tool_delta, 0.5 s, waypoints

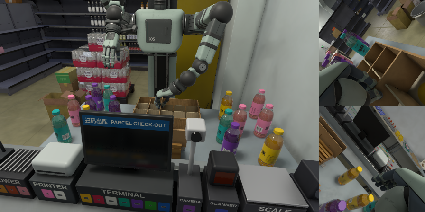R -186 214 753, 0 100 0, -12 0 -99, 81, tips 13 -10 103, 18 89 104, 3 90 105, -11 90 102. L 13 441 776, -12 99 4, 96 13 -24, 0, tips 13 -37 104, 18 -46 105, 2 -45 104, -10 -45 101. Base. Camera 468, 0 49 87, 100 0 0

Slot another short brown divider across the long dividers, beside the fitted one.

R500500500 L499501511500500500500t500480490i499515493m501506497r500501500 B500500500
